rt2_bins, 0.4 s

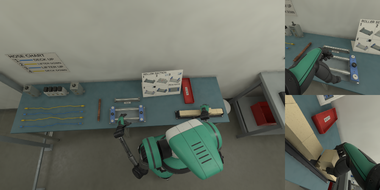R 260 -454 108, -11 -56 -82, 99 -16 -2, 44, tips 15 15 124, 21 75 125, 4 75 125, -12 74 122, -28 71 109. L 352 307 191, 18 -58 -79, -95 -31 1, 76, tips 15 -1 125, 21 -92 126, 4 -93 125, -12 -93 122, -28 -94 107. Base. Camera -20 280 1511, 40 -11 -91, -26 -97 1

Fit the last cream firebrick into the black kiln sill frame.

0 128 123 122 131 128 134 177 128 128 128 128 128 128 128 128 128 128 128 128 128 128 128 128 128 128 128 128 128 52 128 128 128 128 128 128 128 128 128 128 128 128 128 128 128 128 128 128
